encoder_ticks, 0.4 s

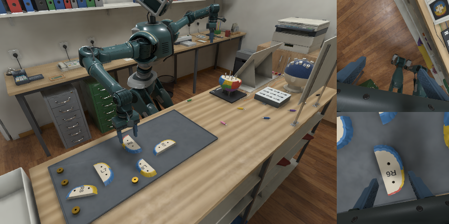R joints 80 123 -101 97 -88 71 7, 140 -652 56, -1 -2 -100, -55 -83 3, 64. L joints 123 72 -98 114 -71 106 -125, 368 331 284, 0 0 -100, 19 -98 0, 110. Torso joints 365. Base. Camera 531 -1229 642, -26 79 -56, 95 31 -2
2961,3445,901,3149,1042,2853,2127,64,3444,2863,929,3344,1238,3258,627,110,365,0,0,2048

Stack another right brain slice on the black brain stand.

2961,3421,843,3130,1039,2793,2131,64,3444,2864,929,3344,1238,3258,627,110,365,0,0,2048
